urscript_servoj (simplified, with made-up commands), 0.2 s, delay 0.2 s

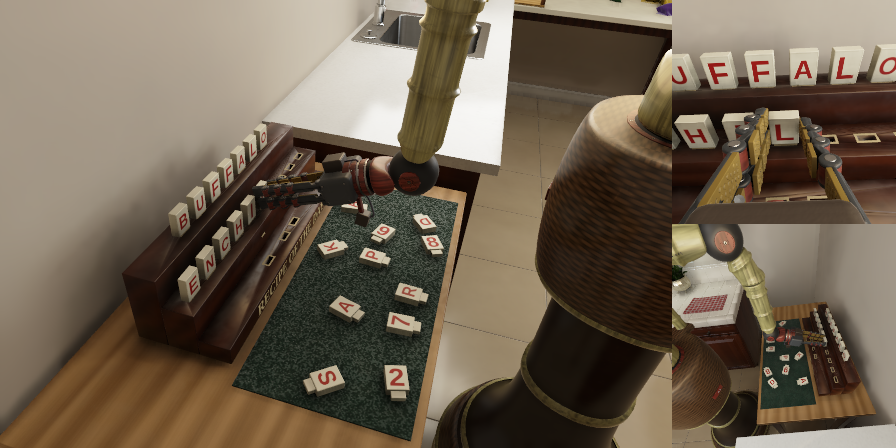R joints -41 44 40 92 23 -65 -2, 619 384 125, 88 30 -36, 32 -95 0, 33. Torso joints 414. Camera 76 970 645, 45 -67 -60, -81 -59 5
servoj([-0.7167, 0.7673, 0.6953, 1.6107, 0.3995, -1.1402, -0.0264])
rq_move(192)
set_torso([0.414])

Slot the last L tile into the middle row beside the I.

servoj([-0.7160, 0.7777, 0.6961, 1.6016, 0.3963, -1.1426, -0.0246])
rq_move(207)
